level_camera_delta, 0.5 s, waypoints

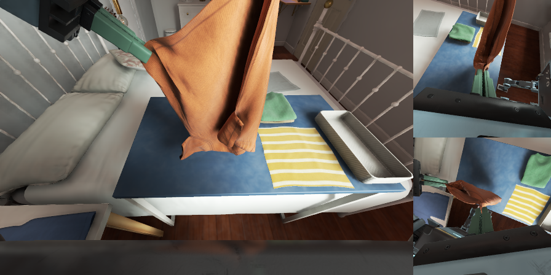R 92 -28 239, -28 95 14, 82 16 55, 3. L -104 88 248, 70 70 14, 13 6 -99, 3. Base. Head 0 52. Camera 1231, 0 78 62, 100 0 0

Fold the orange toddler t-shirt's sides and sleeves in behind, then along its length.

R501502500511461496501 L481465496501504519501
